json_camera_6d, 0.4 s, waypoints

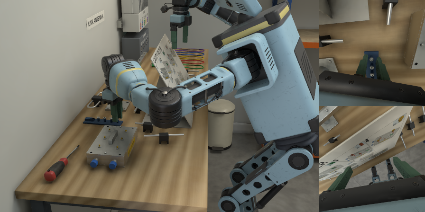R 87 -271 1415, 1 91 41, 43 -37 82, 110. L -161 42 1267, 1 91 42, -43 38 -82, 22. Base. Camera 1468, -1 -91 -41
{"right": {"position": [0.087, -0.271, 1.415], "rotation": [-0.902, -0.172, 0.396, 0.432, -0.373, 0.822], "gripper": 0.110}, "left": {"position": [-0.161, 0.042, 1.267], "rotation": [0.902, 0.174, -0.395, -0.432, 0.382, -0.817], "gripper": 0.022}, "base": [0.000, 0.000, 0.000]}

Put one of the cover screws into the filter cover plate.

{"right": {"position": [0.087, -0.271, 1.415], "rotation": [-0.902, -0.172, 0.396, 0.432, -0.373, 0.822], "gripper": 0.110}, "left": {"position": [-0.160, 0.042, 1.267], "rotation": [0.902, 0.174, -0.395, -0.432, 0.382, -0.817], "gripper": 0.000}, "base": [0.000, 0.000, 0.000]}
